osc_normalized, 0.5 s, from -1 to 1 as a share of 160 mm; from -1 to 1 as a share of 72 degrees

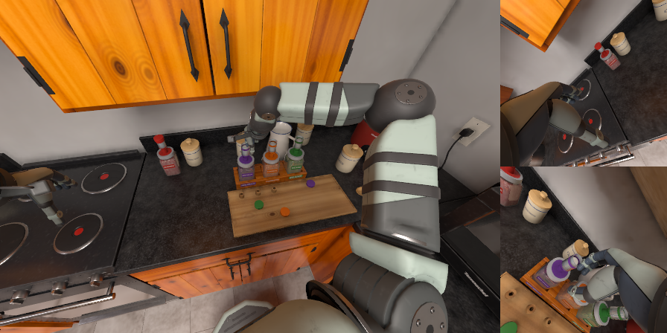R 560 -242 253, 1 0 -100, 97 -26 1, 31, tips 12 18 104, 20 61 105, 5 61 106, -8 33 55. L 471 232 351, 0 0 -100, -100 0 0, 81, tips 13 10 103, 18 -89 104, 3 -89 105, -11 -90 102. Base. Camera 126 -33 669, 62 -30 -73, -43 -90 0

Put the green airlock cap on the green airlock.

[-0.348, 0.019, -0.606, 0.001, 0.000, 0.149, -0.29, 0.000, -0.050, 0.000, 0.000, 0.043, 0.000, 0.000, 0.043, 0.000, 0.000, 0.000, 0.000, 0.005, -0.005, -0.001, 0.000, 0.000, 0.000, -1.00, 0.000, 0.000, 0.000, 0.000, 0.000, 0.000, 0.000, 0.000, 0.000, 0.000, 0.000, 0.000, 0.000, 0.000, 0.000]
